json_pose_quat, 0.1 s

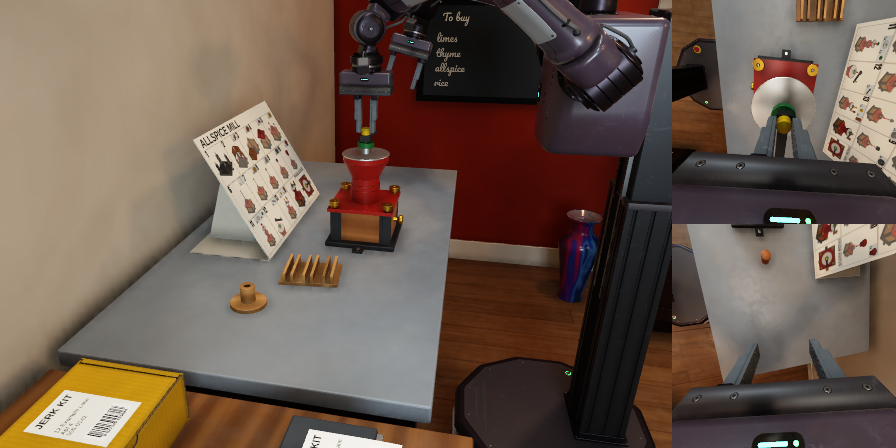R 477 -297 303, 24 20 -95, 97 -5 24, 64. L 511 93 264, 0 0 -100, 100 -1 0, 19. Base. Camera 320 1282 553, 20 -90 -40, -98 -21 -1
{"right": {"position": [0.477, -0.297, 0.303], "rotation": [0.014, 0.708, 0.689, 0.158], "gripper": 0.064}, "left": {"position": [0.511, 0.093, 0.264], "rotation": [0.002, 0.712, 0.702, -0.001], "gripper": 0.019}, "base": [0.000, 0.000, 0.000]}

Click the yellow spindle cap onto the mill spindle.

{"right": {"position": [0.478, -0.296, 0.303], "rotation": [0.014, 0.708, 0.689, 0.157]}, "left": {"position": [0.509, 0.094, 0.250], "rotation": [-0.002, 0.712, 0.702, -0.002], "gripper": 0.000}, "base": [0.000, 0.000, -0.001]}
